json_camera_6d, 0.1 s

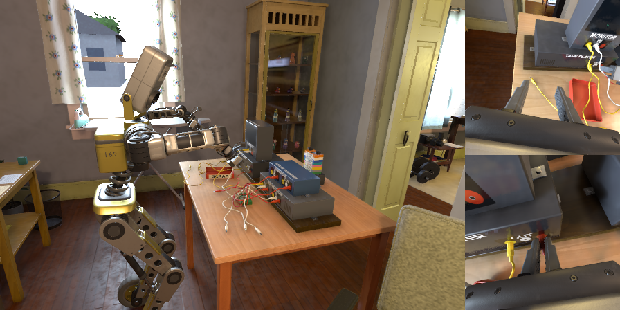R 76 82 1519, 63 65 43, 30 30 -90, 10. L -153 -134 1720, 75 61 26, 8 31 -95, 47. Base. Camera 1409, 2 -95 -31
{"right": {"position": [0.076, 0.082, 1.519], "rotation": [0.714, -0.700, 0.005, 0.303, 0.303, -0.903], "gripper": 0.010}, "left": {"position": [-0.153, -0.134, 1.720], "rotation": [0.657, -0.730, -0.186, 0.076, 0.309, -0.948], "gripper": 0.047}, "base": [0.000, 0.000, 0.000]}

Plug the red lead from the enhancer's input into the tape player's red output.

{"right": {"position": [0.076, 0.081, 1.518], "rotation": [0.708, -0.706, 0.003, 0.303, 0.300, -0.904], "gripper": 0.025}, "left": {"position": [-0.153, -0.134, 1.720], "rotation": [0.657, -0.731, -0.186, 0.076, 0.309, -0.948], "gripper": 0.047}, "base": [0.000, 0.000, 0.000]}
